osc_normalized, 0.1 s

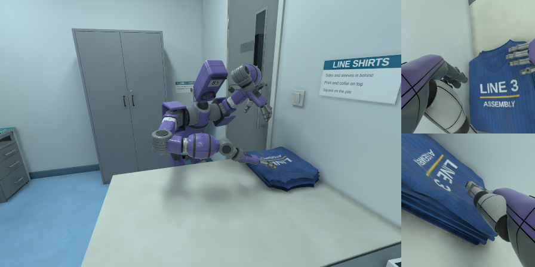R 561 -1 852, 12 23 -97, 47 84 26, 28, tips 55 104 74, 26 141 100, 4 153 102, -17 145 98. L 484 76 1128, -35 37 -86, -92 -30 24, 96, tips 15 12 123, 21 -106 124, 4 -106 126, -12 -107 121. Base. Camera 1126 -679 1334, -80 52 -30, 55 83 -2

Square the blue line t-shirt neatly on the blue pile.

[-0.056, 0.023, 0.006, 0.010, -0.006, 0.018, 0.41, 0.000, 0.000, 0.000, 0.000, 0.000, 0.000, 0.000, 0.000, 0.000, 0.000, 0.000, 0.000, 0.000, 0.000, 0.000, 0.000, 0.000, 0.000, -1.00, 0.000, 0.000, 0.000, 0.000, 0.000, 0.000, 0.000, 0.000, 0.000, 0.000, 0.000, 0.000, 0.000, 0.000, 0.000]
